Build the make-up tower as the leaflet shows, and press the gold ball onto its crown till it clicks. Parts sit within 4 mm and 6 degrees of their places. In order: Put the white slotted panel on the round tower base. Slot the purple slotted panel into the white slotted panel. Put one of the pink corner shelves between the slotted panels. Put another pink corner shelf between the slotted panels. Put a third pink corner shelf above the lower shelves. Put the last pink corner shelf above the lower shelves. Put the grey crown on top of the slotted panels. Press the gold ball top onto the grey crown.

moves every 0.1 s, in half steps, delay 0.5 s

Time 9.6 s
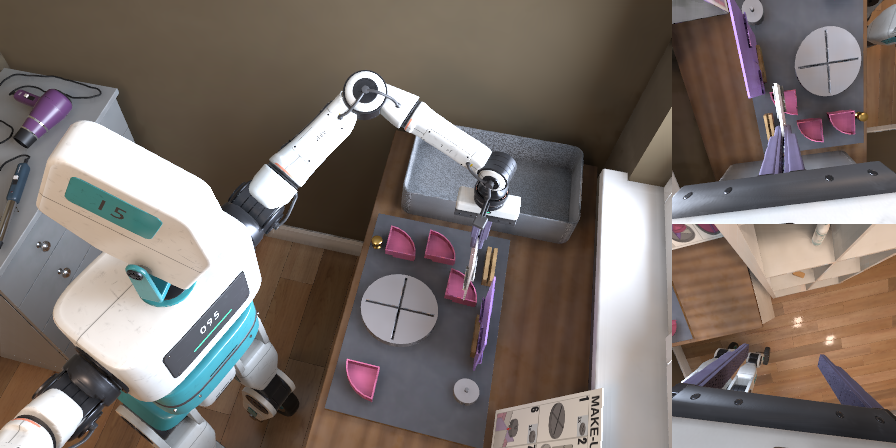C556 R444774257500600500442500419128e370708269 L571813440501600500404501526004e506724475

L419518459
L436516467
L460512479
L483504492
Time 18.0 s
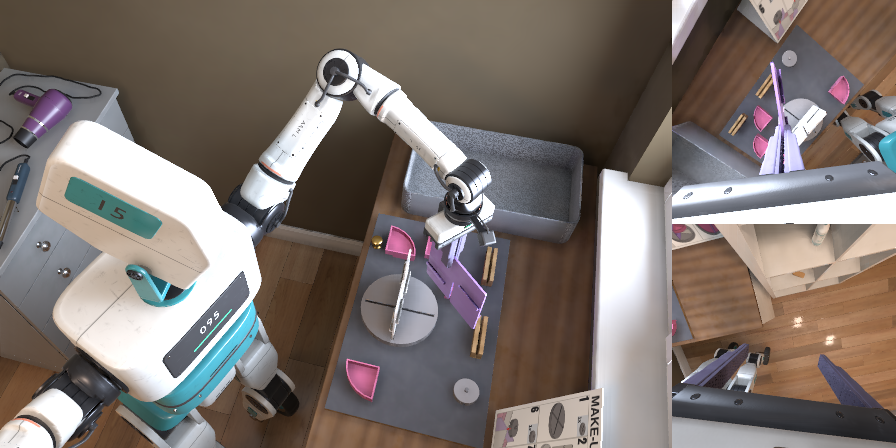C556 R444773257500600500442500419128e370708269 L550785414500600499416500445003e497703466

L457502511500464500500e473506525
L452504512500464502500e467502523
L448506513500466502500e470512528
L448510513500470500500e471516532
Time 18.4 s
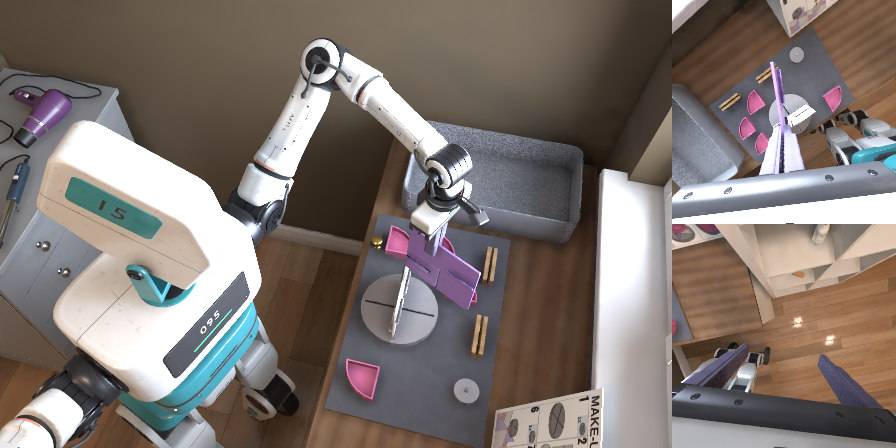C556 R444774257500600500442500419128e370708269 L541778417500600500436499423003e489702471

L459508510500480500500e476508520
hold
L496500501
hold
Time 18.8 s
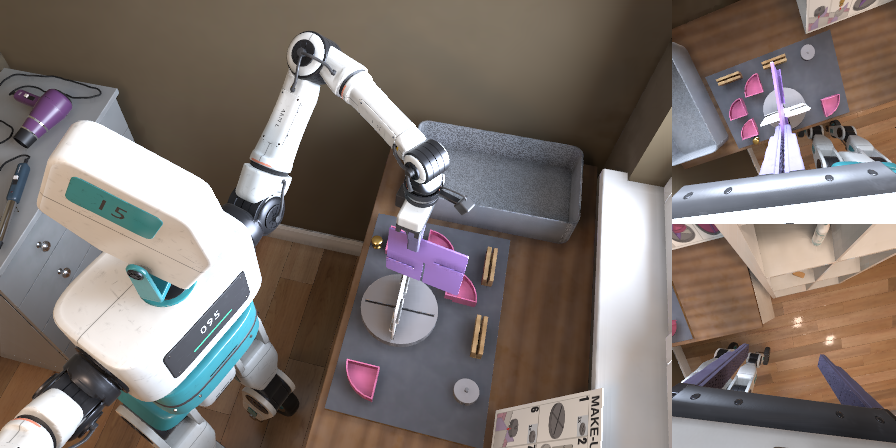C556 R444774257500600500442500419128e370708269 L531779419500600500459500409003e483703477

hold
L500506500
L502512500502500500500
L500520500
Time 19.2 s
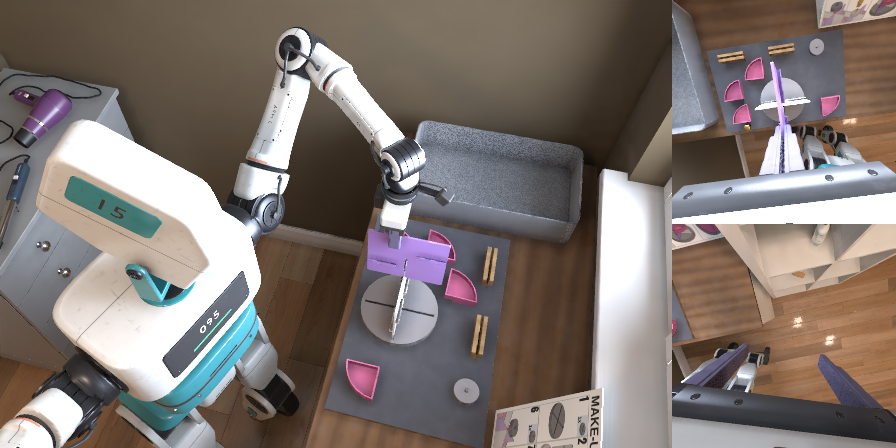C556 R444773257500600500442500419128e370708269 L523780422500600500474500403003e478705482

L500524500
L500532500
L500542500
L500550498
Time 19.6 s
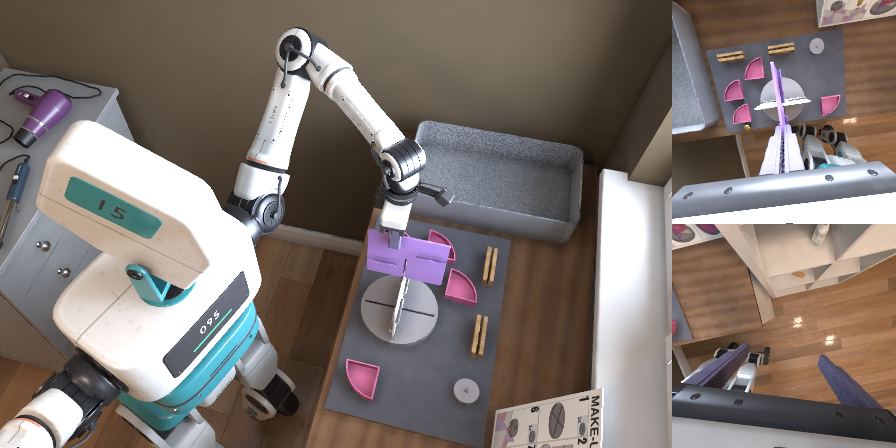C556 R444774257500600500442500419128e370708269 L523781422500600500474500403003e479705481

L500554500
L500550500
L500544500
L502538500
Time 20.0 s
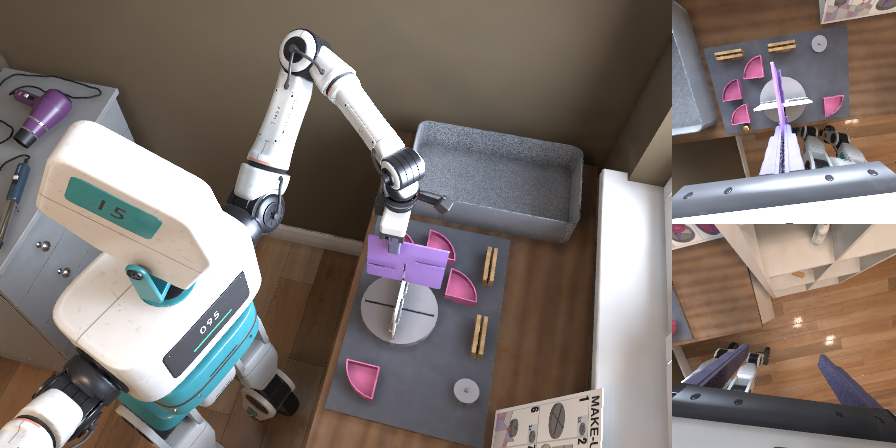C556 R444774257500600500442500419128e370708269 L523786422500600501474501403003e480706482

L500534500
L500534500
L500536500
L500540500
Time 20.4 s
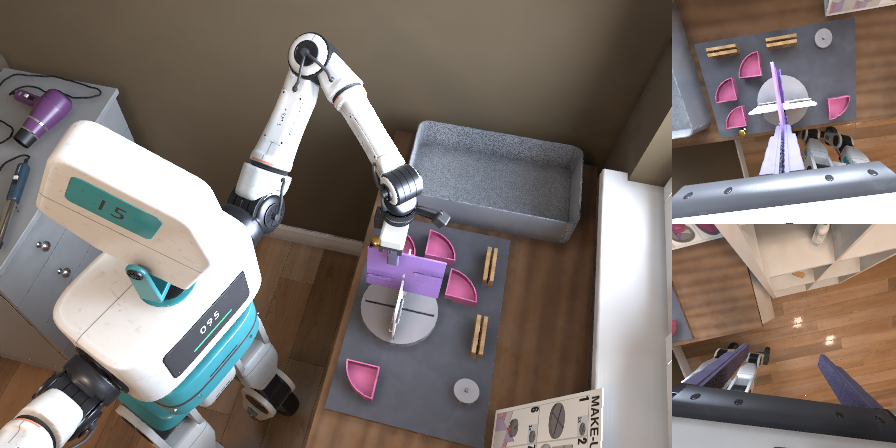C556 R444774257500600500442500419128e370708269 L523799422500600501474501403003e485709481

L500542500
L500540500
L500536500
L500530500
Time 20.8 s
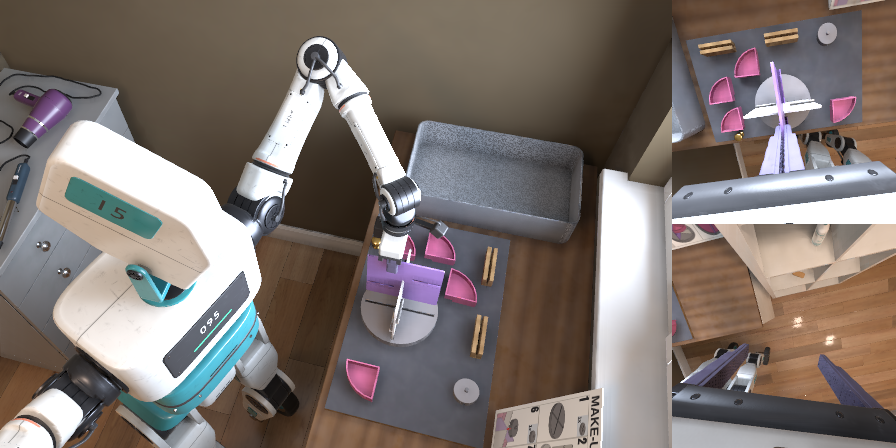C556 R444774257500600500442500419128e370708269 L523807422500600501474501403003e488710481

L500526498
L500522500
L500518500
L500510500
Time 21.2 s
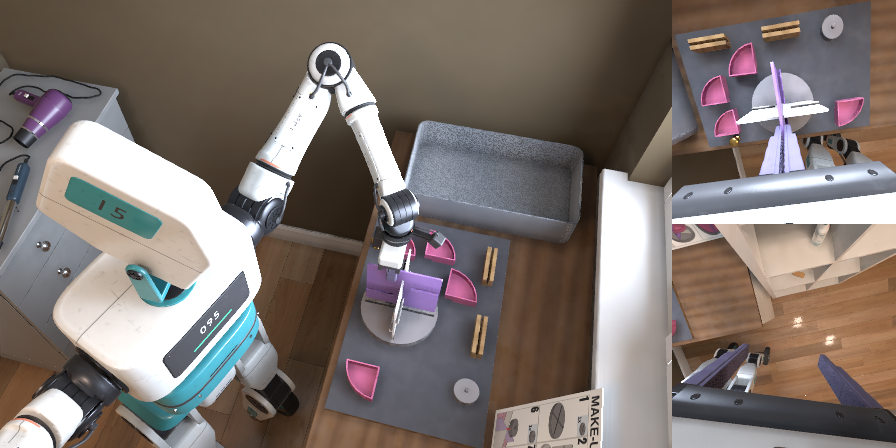C556 R444774257500600500442500419128e370708269 L523816422500600501474501403003e492713480

hold
L500502500
hold
L500504500500500500525
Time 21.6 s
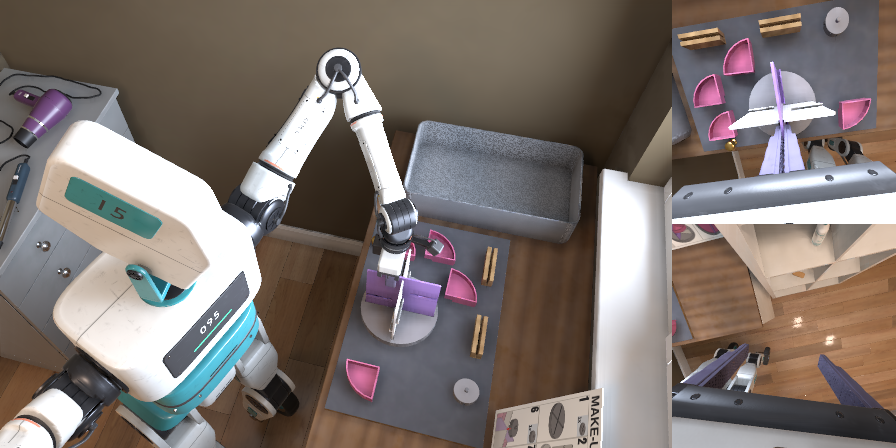C556 R444774257500600500442500419128e370708269 L523822422500600501474501404003e496715479

hold
hold
hold
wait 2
L500494500
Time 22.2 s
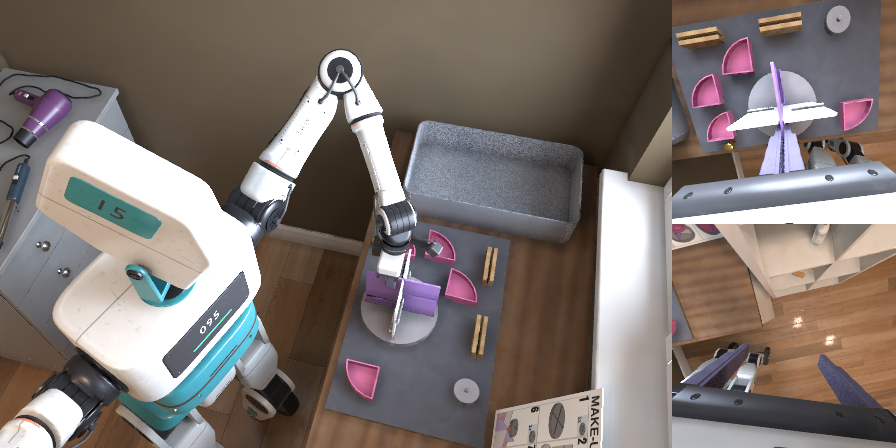C556 R444774257500600500442500419128e370708269 L523823422500600501474501403003e496716479

L500474500
L500454500
L499448496500502500500
L497450488500504500500
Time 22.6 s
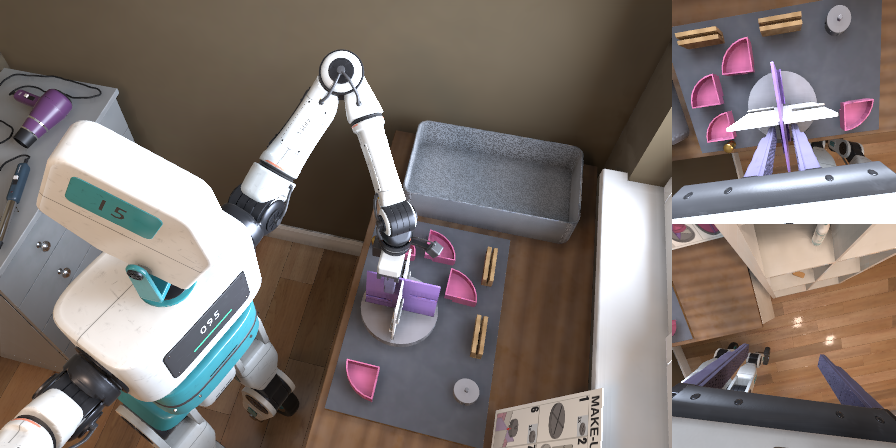C556 R444774257500600500442500419128e370708269 L523824422500600501474501403028e497716479

L493454465500512500500e502484485
L488460437500522500500e525484467
L481476418500528502500e542480446
L476496407500532502500
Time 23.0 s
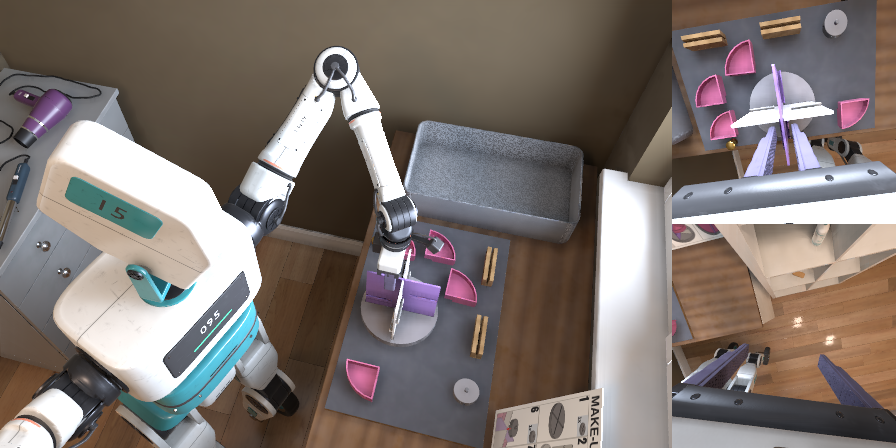C556 R444774257500600500442500419128e370708269 L523818422501600500474501403028e494714480

L470522406498532500500
L466546414498530500500e558496413
L467564426498532500500e569528423
L467574434496532501500e572552434
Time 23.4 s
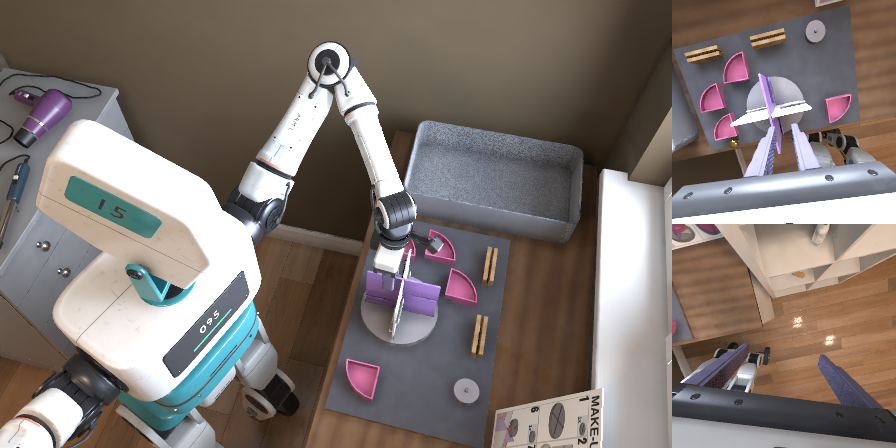C556 R444773257500600500442500419128e370708269 L521808414501600500465501406028e494710476

L464580441496530501500e569566437
L464584447496532501500e558562428
L464584449496532501500e546558422
L465580451498530500500e540564422
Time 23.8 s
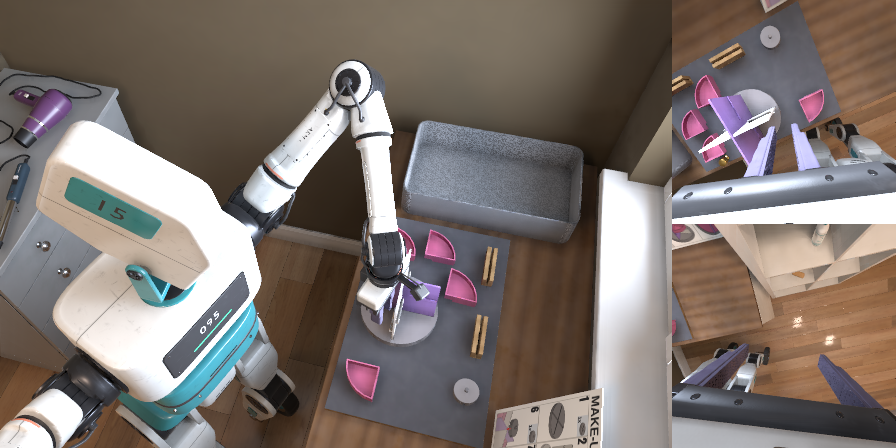C556 R444774257500600500442500419128e370708269 L515812394501600502443502418028e506705457

L469566460498524500500e526552433
L477550473498516500500e518540456
L488526485498510500500
hold
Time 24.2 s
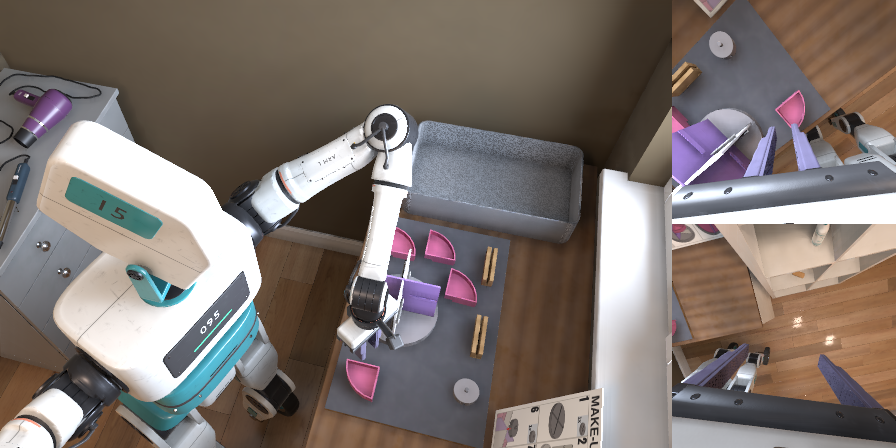C556 R444773257500600500442500419128e370708269 L507829381501600501425501434028e520717440

hold
hold
L500502500
hold
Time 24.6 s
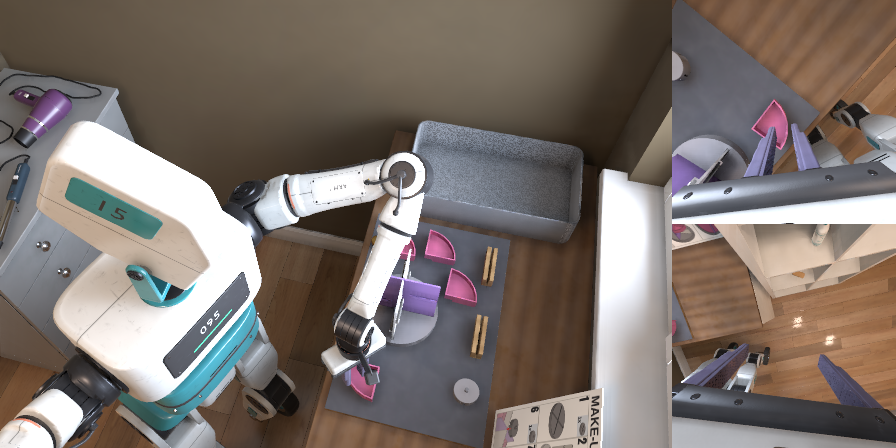C556 R444773257500600500442500419128e370708269 L500844372500600501414500449028e526729423

R500510500e500510500 L500510500e501512504
R500526500e500526500 L500526500e501526504
R500536500e500538500 L500536500e499536502
R500536500e500538500 L500534500e499534502
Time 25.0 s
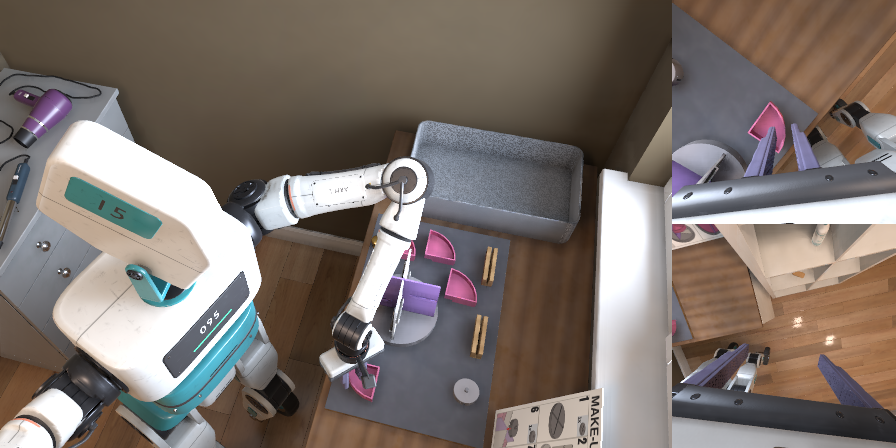C556 R444774257500600500442500419128e370708269 L500844372500600500413500450028e526729424

R500524500e500526500 L500524500e499524502
hold
L500502500
hold
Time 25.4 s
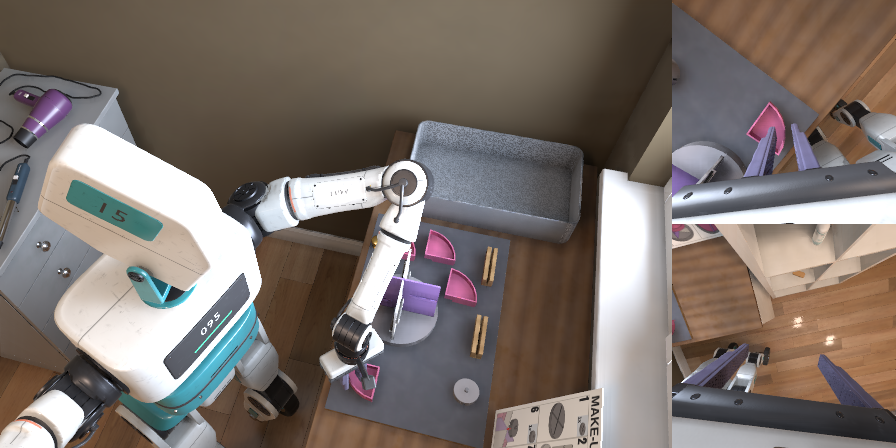C556 R444778257500600500442500419128e370713269 L500849372500600500413500450028e527735424

hold
hold
L500500500500500500472
hold
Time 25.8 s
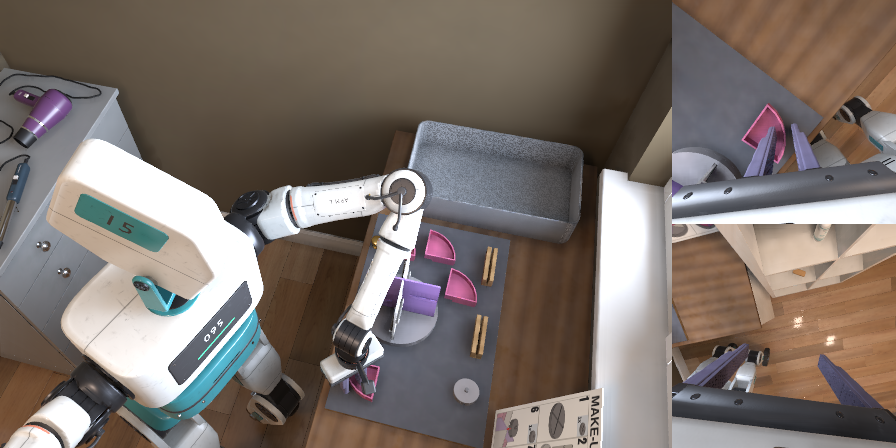C556 R444782257500600500442500419128e370717269 L500853372500600500413500450028e526738424

hold
hold
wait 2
L500494502
L498478507
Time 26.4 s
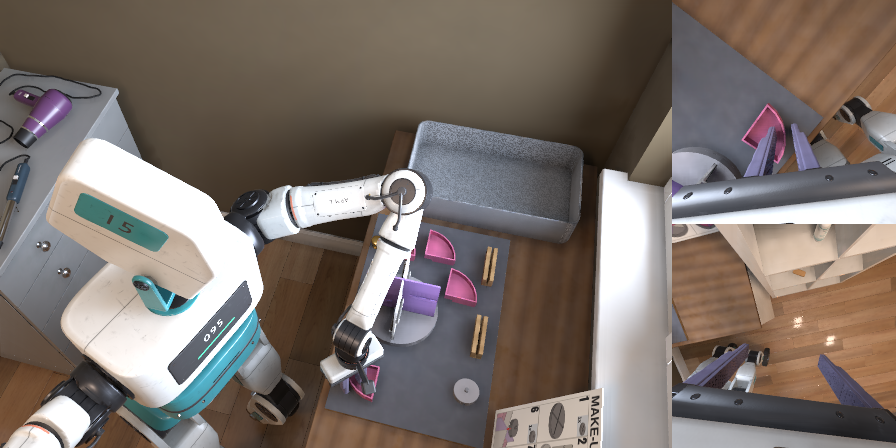C556 R444782257500600500442500419128e370716269 L500853372500600500413500450028e526738424

L497460519
L495446547
L497440571
L513448583
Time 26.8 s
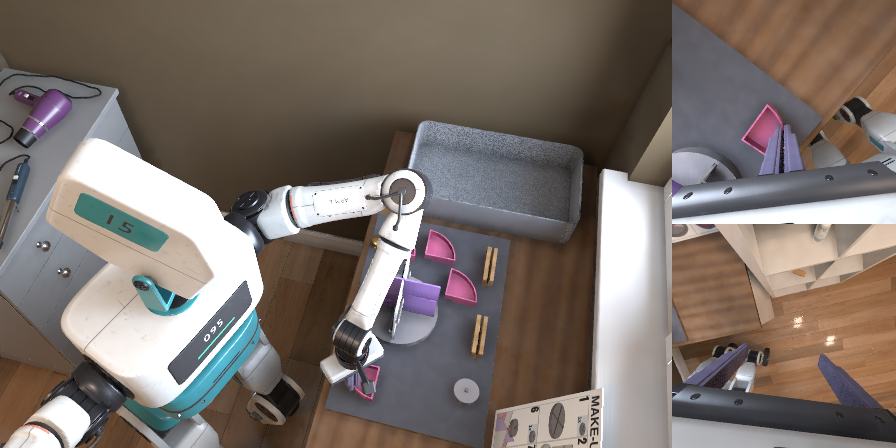C556 R444782257500600500442500419128e370716269 L500853372500600500413500450003e526738424

L529460590
L539472595e451544651
L538480594
L530486577
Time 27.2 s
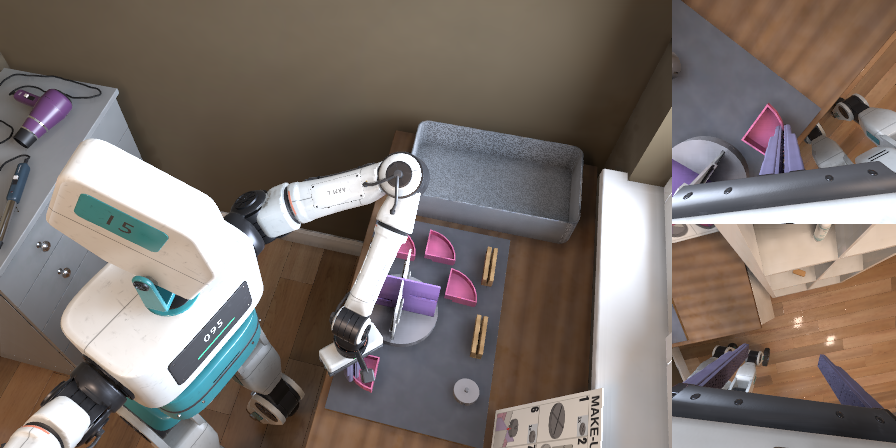C556 R444782256500600500442500419128e370716269 L499845377500600500413500450003e525733433

L522492554
L511498528
hold
hold
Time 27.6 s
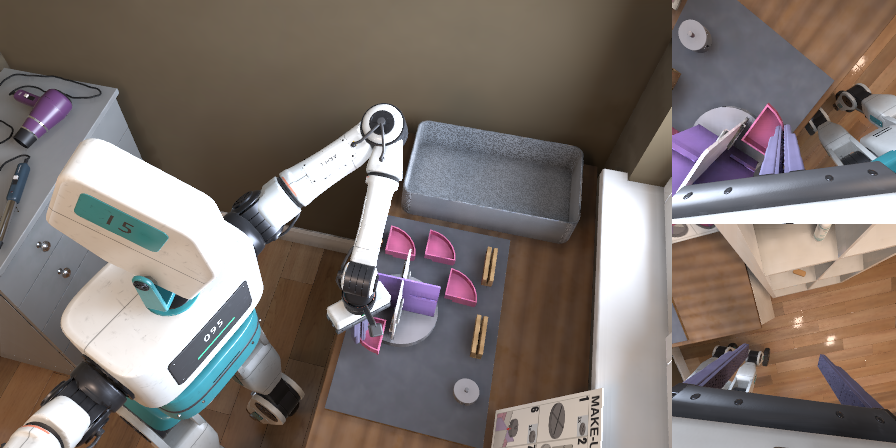C556 R444782257500600500442500419128e370717269 L505835396500600499413499450003e516736464

hold
L510504506
L515508511500498500500
L515512509
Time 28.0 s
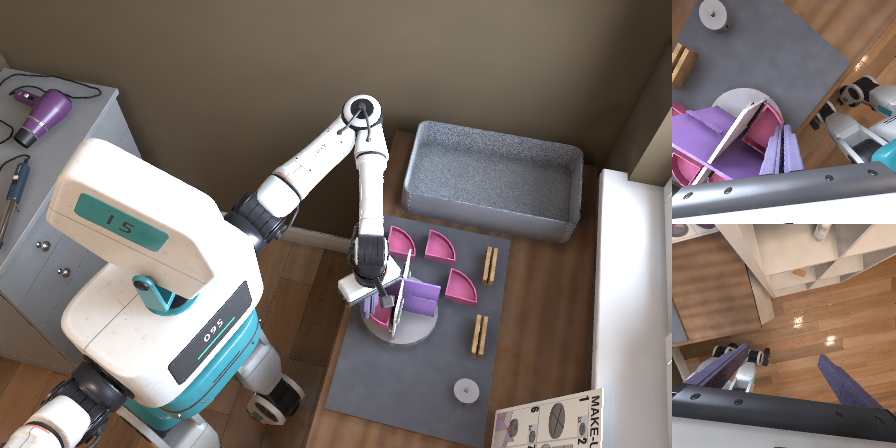C556 R444782257500600500442500419128e370717269 L509833408500600499413499450003e507750482

L510512506
L505512503
L502512501
L500514500
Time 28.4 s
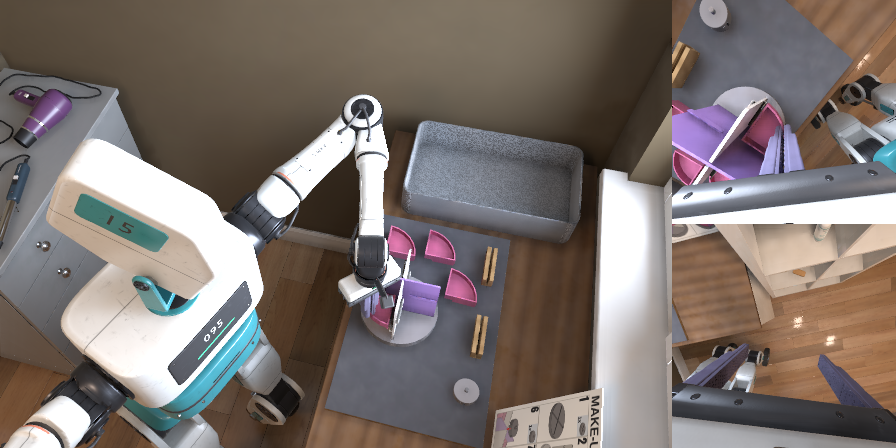C556 R444782257500600500442500419128e370717269 L510833409500600500413500450003e507750482

L500514500
L500510500
hold
hold
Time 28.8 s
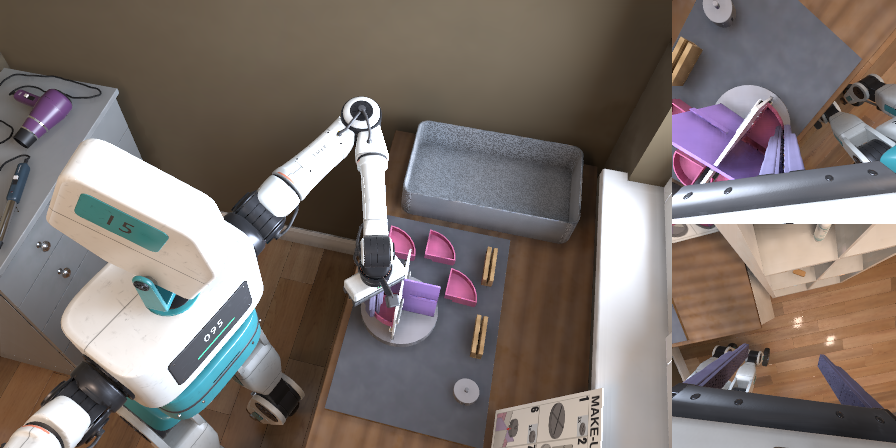C556 R444782257500600500442500419128e370717269 L512836410500600500414500449003e506753483

L500504500500500502525
hold
hold
hold
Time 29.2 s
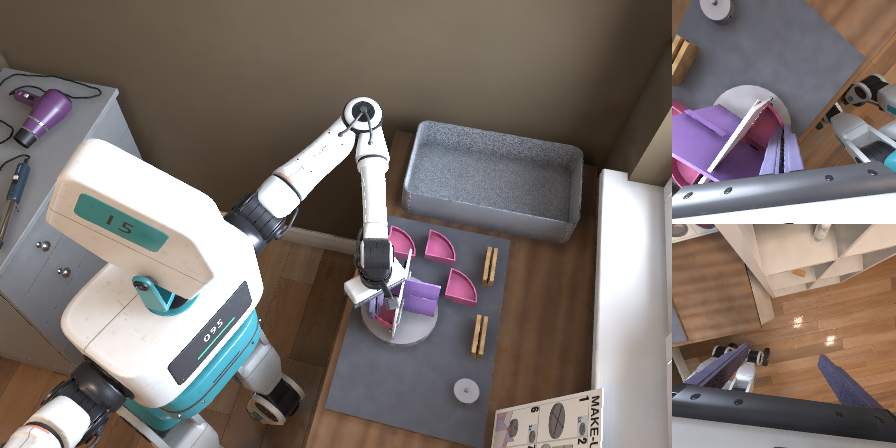C556 R444782257500600500442500419128e370717269 L513838410500600501414501449003e507752482

hold
hold
R500500500 L498494500
L500472500
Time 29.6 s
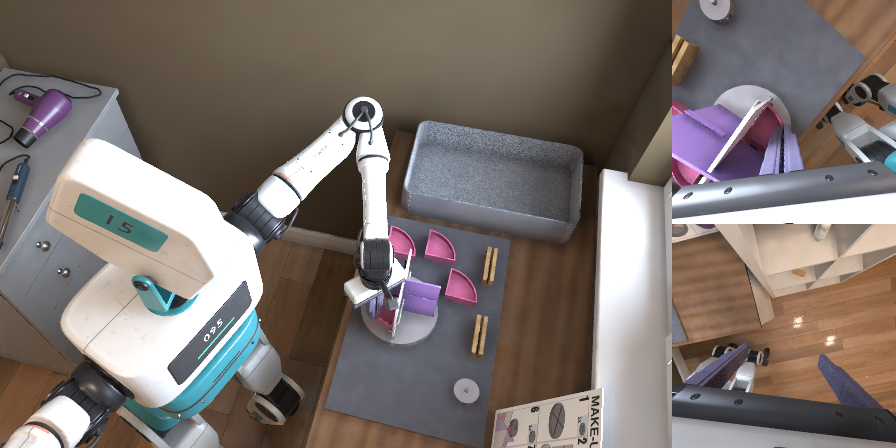C556 R444782257500600500442500419128e370717269 L513838410500600501414501450003e507751482

L502446500
L505420503
L510406506
L522404513500500500500
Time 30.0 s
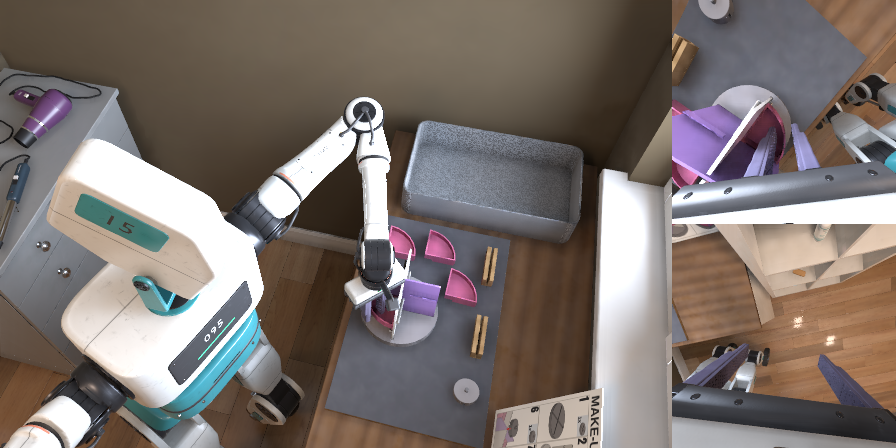C556 R444782257500600500442500419128e370717269 L513839410500600501414500449028e507751482

L538408521
L557428531
L572452542
L583482551
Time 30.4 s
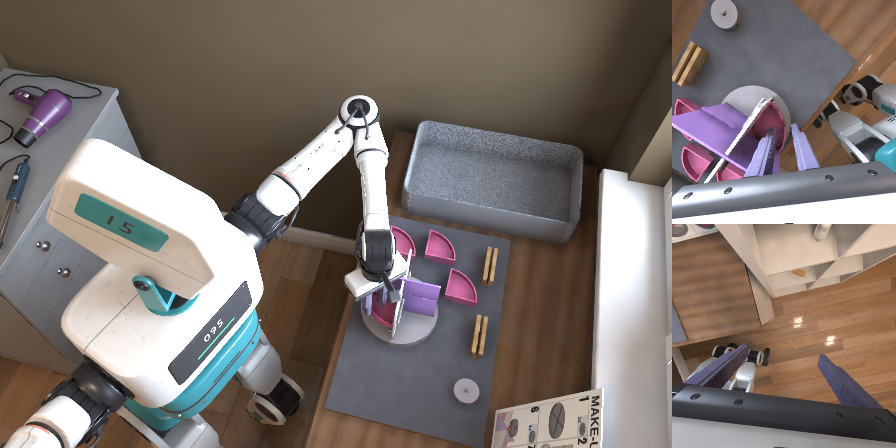C556 R444782257500600500442500419128e370717269 L513828410500600501414500449028e505753484

L585510559
L580530564
L569544567e491564506
L552554574501500498500e480580509
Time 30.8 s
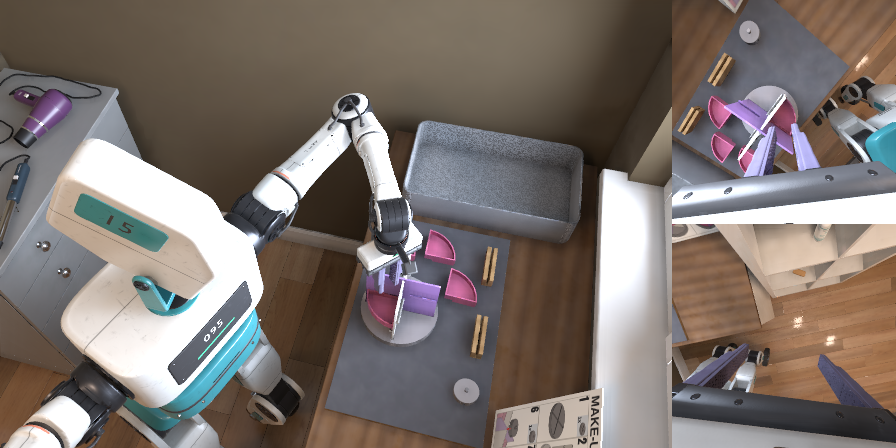C556 R444782257500600500442500419128e370717269 L521808414500600500414500449028e503753486

L533562580e466584513
L510566582e449576519
L492566582e436558524
L482568583e427540529
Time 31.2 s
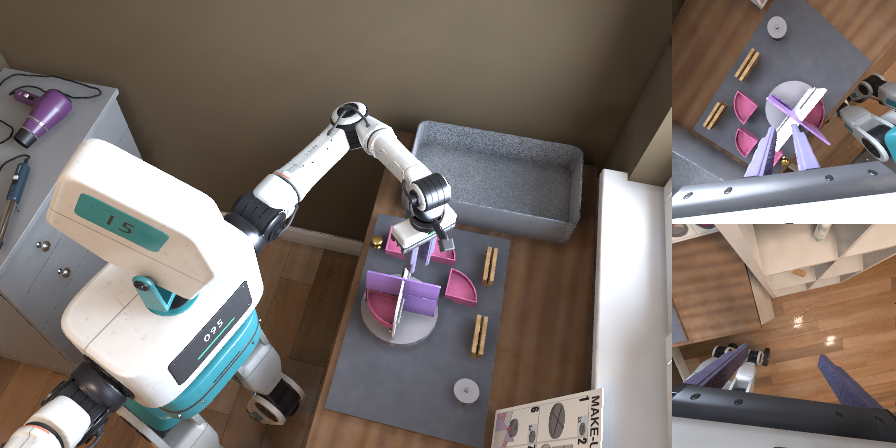C556 R444782257500600500442500419128e370717269 L539808426499600500414499449028e502763488

L477570580e426528527
L476570578502498500500e429526520
L479566573
L482554560
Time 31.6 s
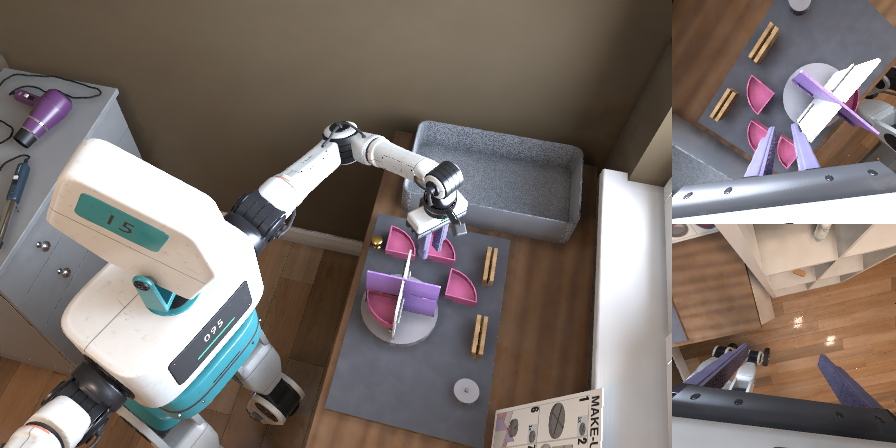C556 R444782257500600500442500419128e370717269 L546821443499600499414499450028e495780491

L487538545
L492518525
hold
L500500500
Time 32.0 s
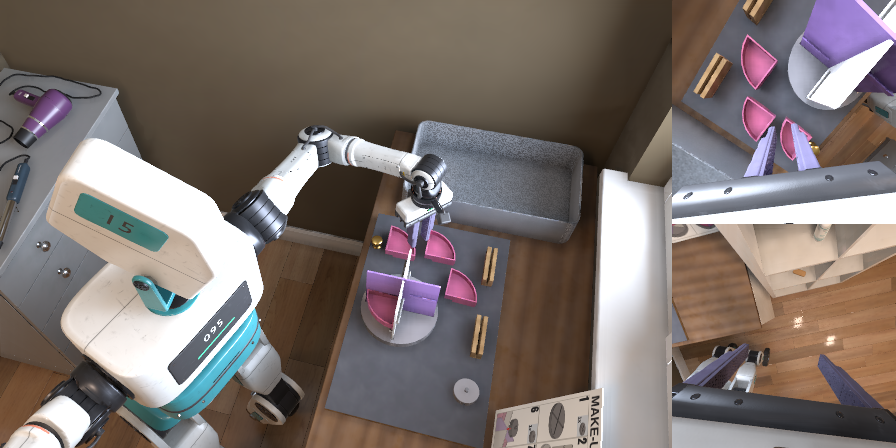C556 R444782257500600500442500419128e370716269 L542836460500600499414499449028e479788496

hold
L500504500
L500516500
L500530500
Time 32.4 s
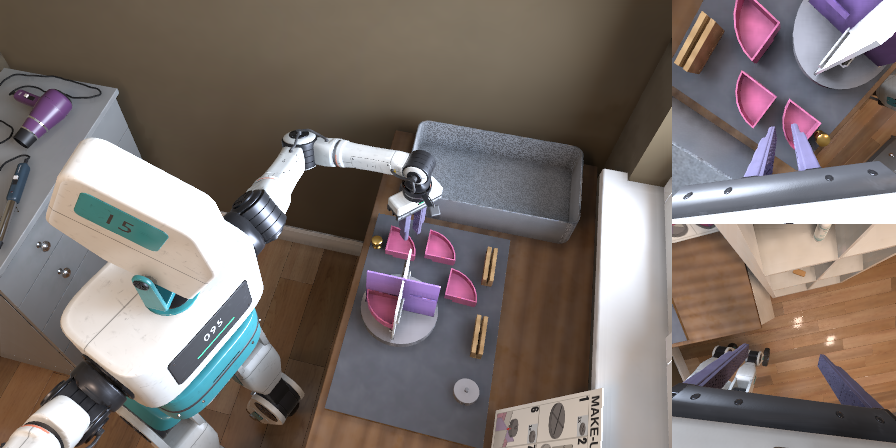C556 R444782257500600500442500419128e370716269 L539845470500600499414500449028e470792497

L500534500
L500532500
L500518500
hold
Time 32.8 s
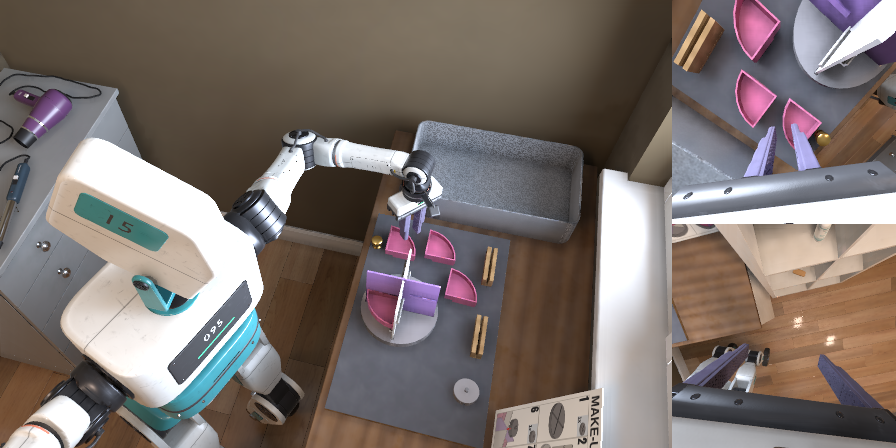C556 R444782257500600500442500419128e370716269 L539845470500600500414500449028e470792497

L500500500
hold
L500500500500500500472
hold
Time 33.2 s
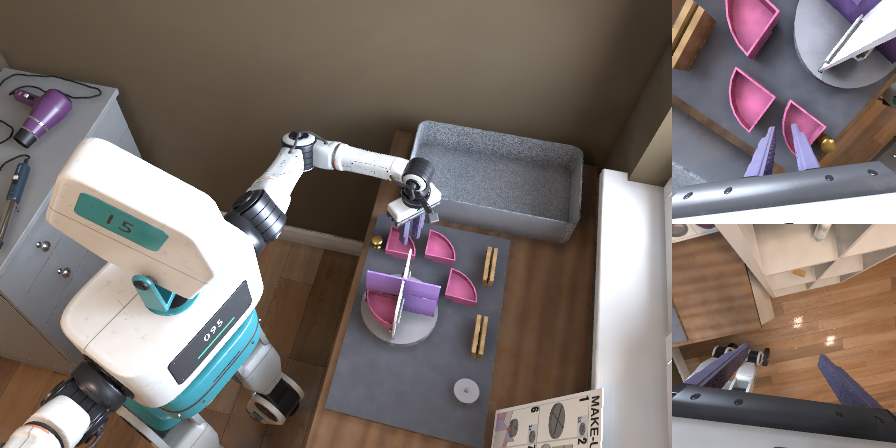C556 R444782257500600500442500419128e370716269 L539852470500600500414500449028e469793497

hold
hold
hold
hold
L502498500
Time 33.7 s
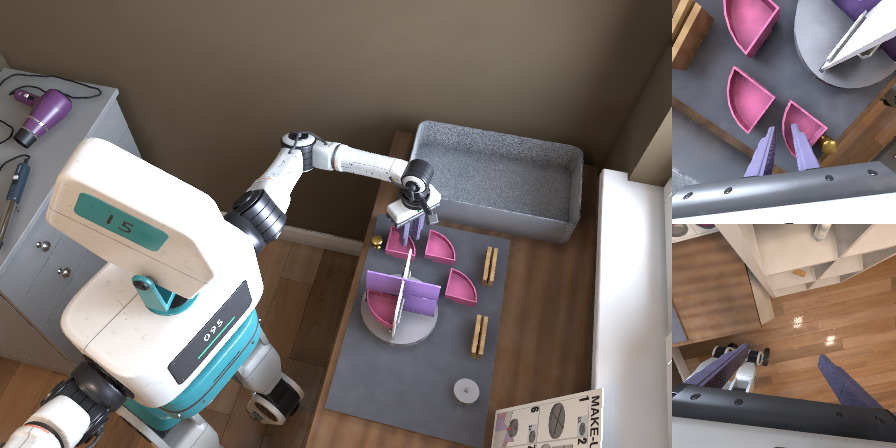C556 R444782257500600500442500419128e370716269 L539853470500600500414500449027e469793497

L507484496
L514468490
L530456474
L549450459
L560450445500502500500
L560456437
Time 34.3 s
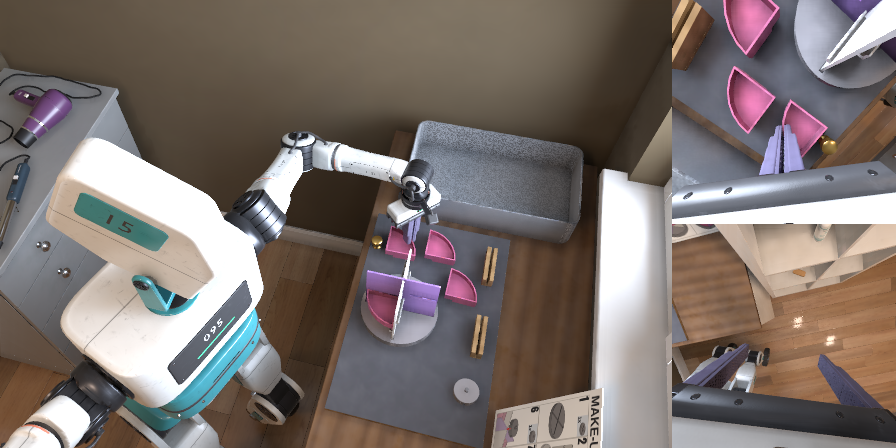C556 R444782257500600500442500419128e370716269 L539853470500600500414500449003e469793497

L545464425
L525470413
L500478409
L477482411
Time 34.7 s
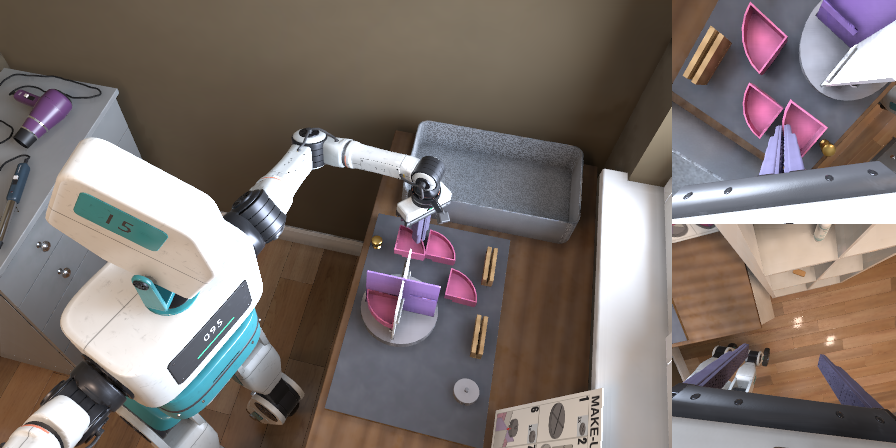C556 R444782257500600500442500419128e370716269 L546844465500600500414500449003e479788496

L469490427
L472496447
L482500471
hold
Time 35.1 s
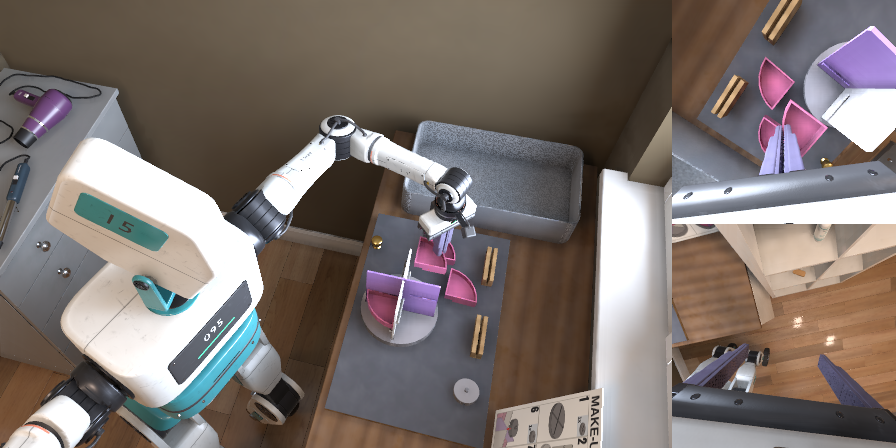C556 R444782257500600500442500419128e370716269 L556835448500600501414500449003e495774492

hold
hold
L495506495500502502500
L490510492
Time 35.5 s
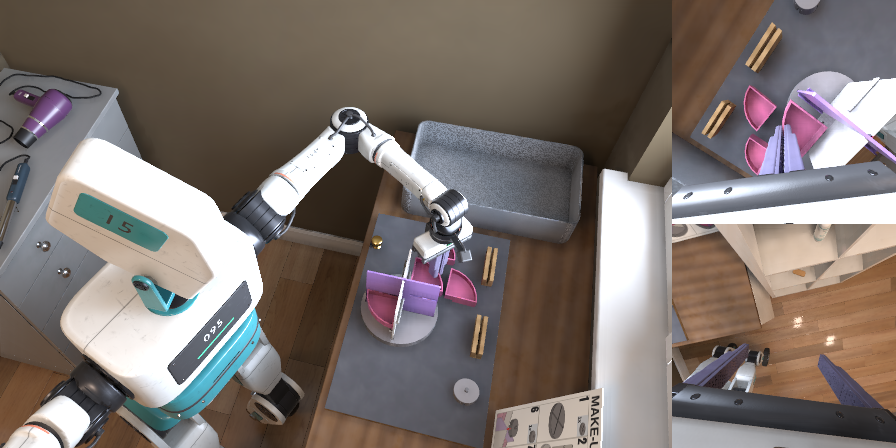C556 R444782257500600500442500419128e370716269 L550833433501600501414501450003e500766489

L488512493
L490512494498500500500
L495512497
L498514499
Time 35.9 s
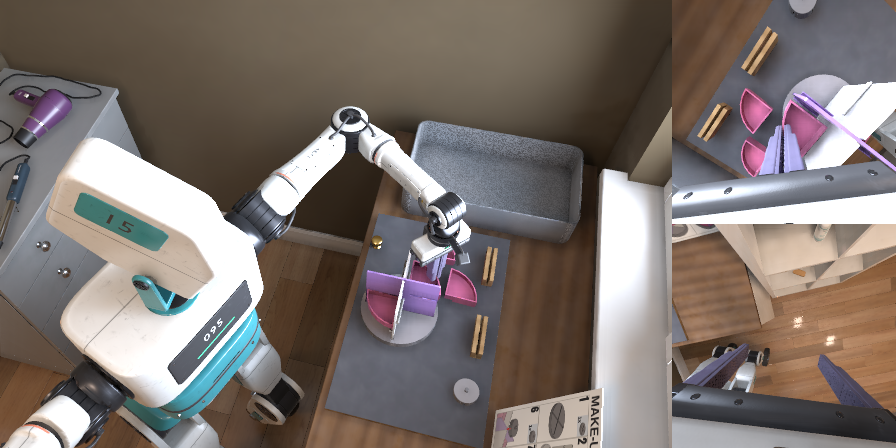C556 R444782257500600500442500419128e370716269 L550833432500600500414500450003e500766489

L500514500
L502514500
hold
L498504500
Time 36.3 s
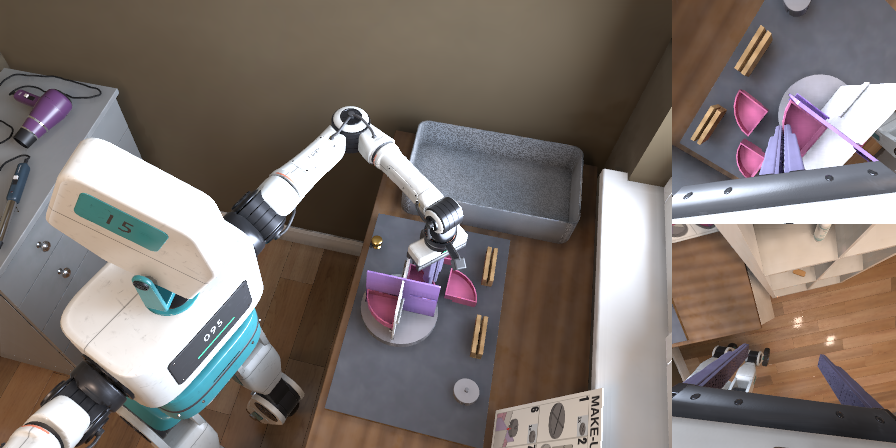C556 R444782257500600500442500419128e370716269 L547835430499600500413499450003e501766489

hold
hold
L498504500500500500525
hold
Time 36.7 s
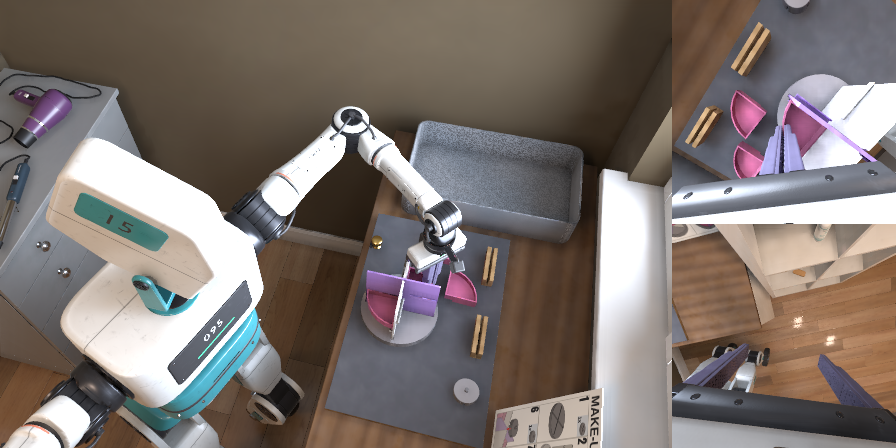C556 R444782257500600500442500419128e370716269 L547838430499600499413499450003e501766489

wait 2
L500500500
hold
L500490500
L500474500
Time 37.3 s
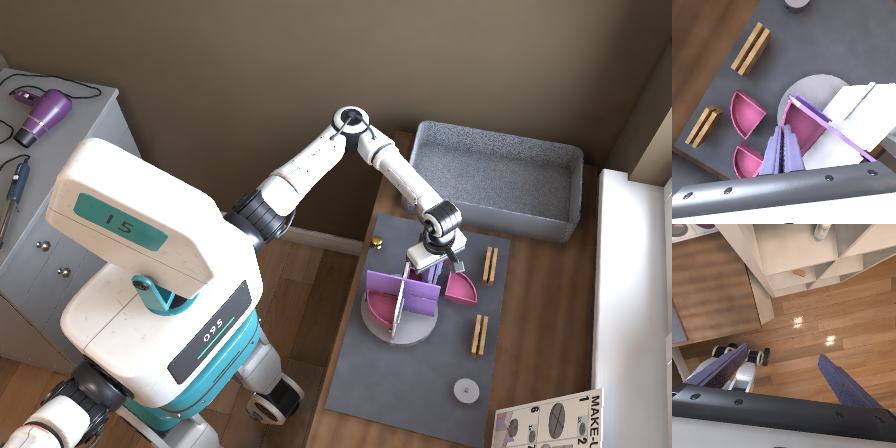C556 R444782257500600500442500419128e370716269 L547839430499600499413499450014e501766489

L514462505500496500500
L535462516500490500500
L553482524500484500500
L567508528502480500500
L572534531502480500500e530460474
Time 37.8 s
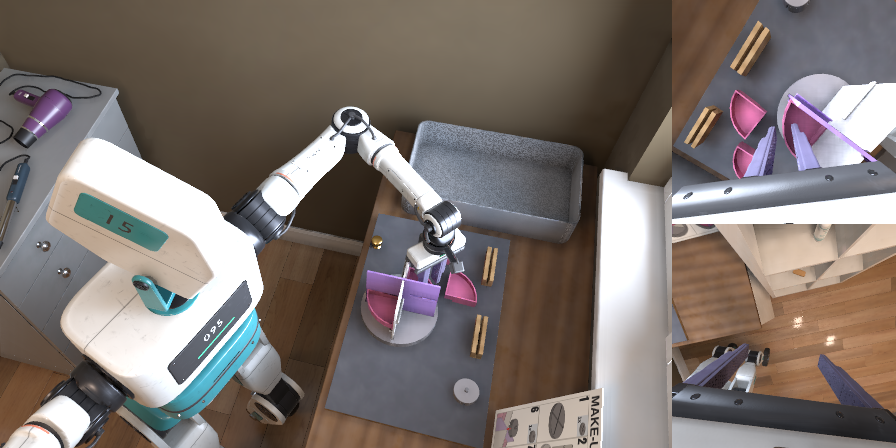C556 R444782257500600500442500419128e370716269 L547837430499600499413499450028e500766489

L569552530500484498500e531470469
L558556525500488498500e531476467
L544544520501492498500e528486470
L528528514e516494482
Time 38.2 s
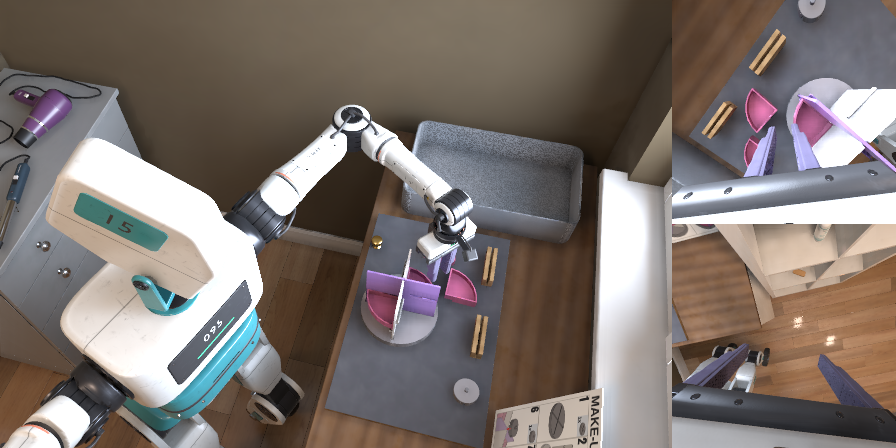C556 R444782257500600500442500419128e370716269 L554831433499600499417499444028e502763488

L514512505
hold
hold
hold
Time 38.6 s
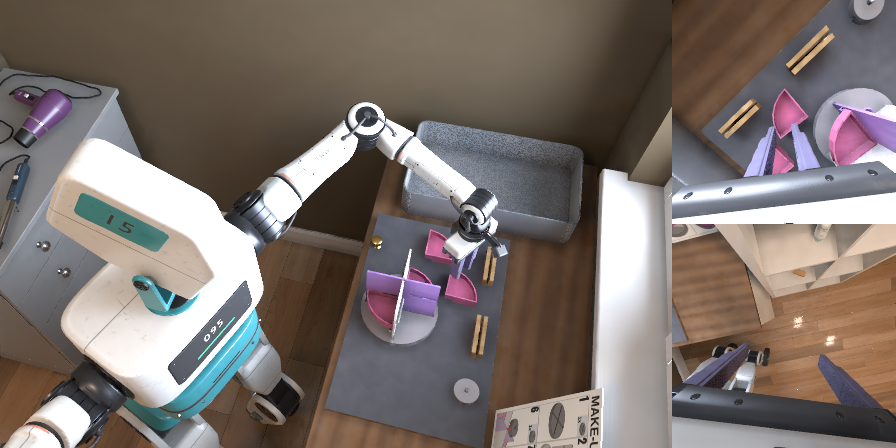C556 R444782257500600500442500419128e370716269 L570842440499600500425499434028e511754479

hold
L498500500
hold
hold
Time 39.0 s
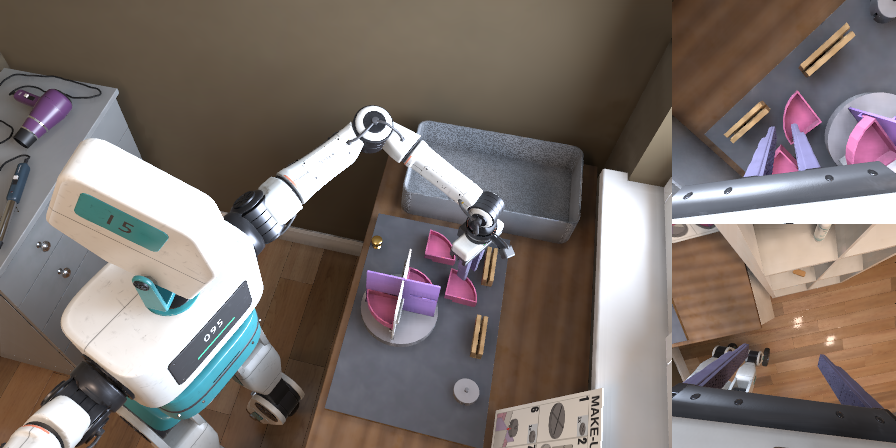C556 R444782257500600500442500419128e370716269 L572845441500600500426500433028e512753478

hold
L500516500
L498532500e509490487
L498538500
L502532500
